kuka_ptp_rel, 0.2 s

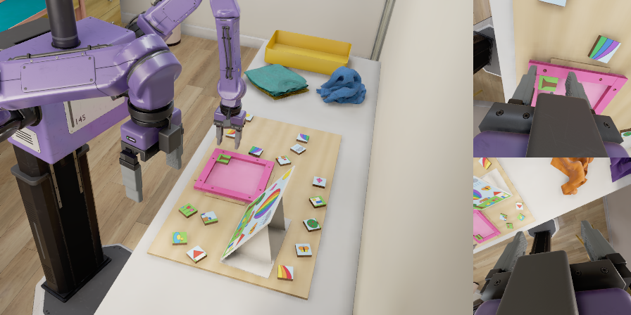R joints 140 36 59 74 -7 -128 77, 530 -248 1254, 0 0 -100, 0 -100 0, 94. L joints 146 19 -22 135 -16 -8 97, 314 372 863, 1 0 -100, 97 25 1, 51. Torso joints 775. Base. Camera 936 -708 1781, -38 69 -62, 85 52 7

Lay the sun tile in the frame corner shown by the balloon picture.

R: PTP_REL {A1 -0.10, A2 0.08, A3 0.00, A4 -0.12, A5 -0.05, A6 -0.02, A7 -0.15}
L: PTP_REL {A1 5.68, A2 7.38, A3 -9.41, A4 -4.09, A5 -4.99, A6 -5.38, A7 -4.27}
